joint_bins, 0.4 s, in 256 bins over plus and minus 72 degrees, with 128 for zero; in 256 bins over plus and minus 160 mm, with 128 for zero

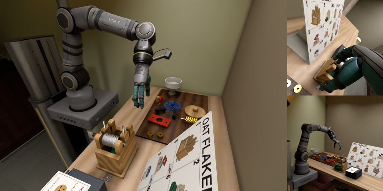R joints -4 8 -4 97 -38 74 101, 468 -106 211, 8 0 -100, 2 -100 0, 61, tips 13 2 105, 18 76 106, 3 76 106. Torso joints 528. Base. Camera 606 -464 453, -31 80 -51, 94 35 -2

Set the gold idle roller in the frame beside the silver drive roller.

114 153 135 105 126 133 149 195 128 128 128 128 128 128 128 128 128 128 128 128 128
